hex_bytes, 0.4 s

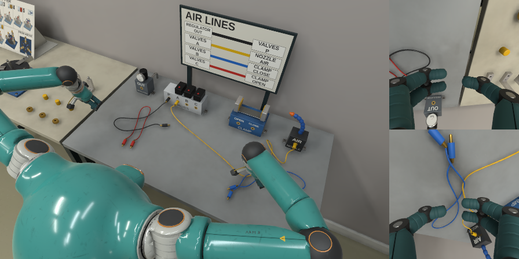R 242 853 502, 23 94 25, -34 -17 92, 23, tips 0 -20 129, 12 19 130, -12 19 130. L -443 821 830, 3 94 33, -90 -13 43, 23, tips 0 21 130, 12 -19 131, -12 -19 131. Base. Camera 943, 1 76 64, 100 -2 0

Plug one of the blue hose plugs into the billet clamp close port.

9267BD7D781382EE0CD27800800800800800800800800800800800800800800800D16800800800800800800800800800800800800
